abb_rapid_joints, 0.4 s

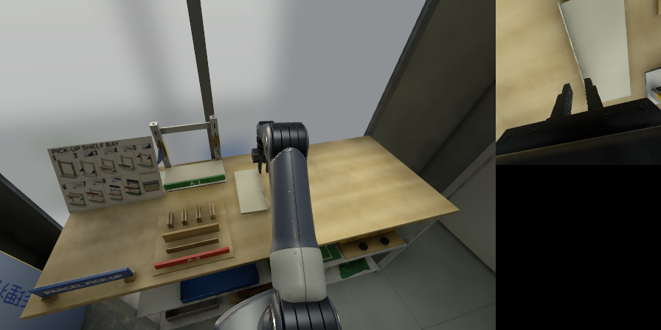R joints 17 63 49 0 68 -6, 646 -175 121, 0 0 -100, 18 98 0, 24. Torso joints 578. Base. Camera 20 125 783, 70 -25 -67, -33 -94 0
MoveAbsJ [16.6,62.9,48.9,-0.1,68.2,-6.3], vmax, fine, tool0;
g_MoveTo 23.8;
Set_torso [578.5];
Set_base [0.0,0.0,0.0];

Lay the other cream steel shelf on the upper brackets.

MoveAbsJ [16.4,68.9,49.5,-0.1,61.7,-6.6], vmax, fine, tool0;
